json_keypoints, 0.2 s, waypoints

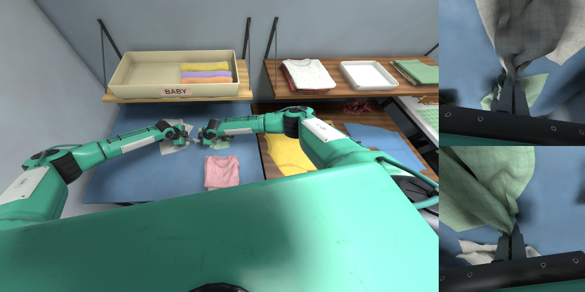R 609 12 32, 22 39 -89, -97 19 -16, 2. L 623 76 65, 24 -44 -87, 95 -8 30, 2. Base. Camera 122 -12 806, 49 -9 -87, -18 -98 0
{"right": {"points": [581.9, -34.6, 138.9, 619.3, 10.1, 33.4, 597.9, 14.3, 29.9]}, "left": {"points": [594.1, 129.1, 169.1, 633.4, 75.6, 68.5, 612.3, 77.4, 61.7]}, "base": [0.0, 0.0, 0.000]}

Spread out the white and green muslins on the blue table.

{"right": {"points": [581.8, -39.5, 142.7, 618.6, 11.1, 39.9, 599.2, 14.9, 36.7]}, "left": {"points": [591.4, 119.9, 171.0, 630.2, 66.4, 70.2, 610.2, 68.2, 63.8]}}
